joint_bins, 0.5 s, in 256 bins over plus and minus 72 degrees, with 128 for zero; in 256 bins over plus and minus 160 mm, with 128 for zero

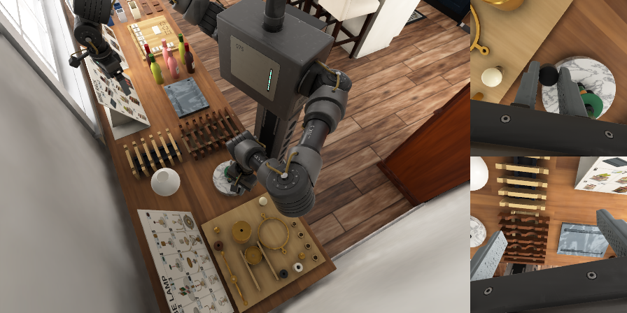R joints 140 40 -130 108 -75 33 149, 483 -344 419, 0 0 -100, 0 -100 0, 110. L joints 96 22 -120 134 -71 -25 25, 402 190 154, 21 2 -98, 10 -100 0, 23. Torso joints 822. Base. Camera 678 430 1079, -36 -33 -87, -69 72 0

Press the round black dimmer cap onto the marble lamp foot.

129 128 128 128 128 129 128 255 126 72 110 140 128 119 217 0 126 128 128 128
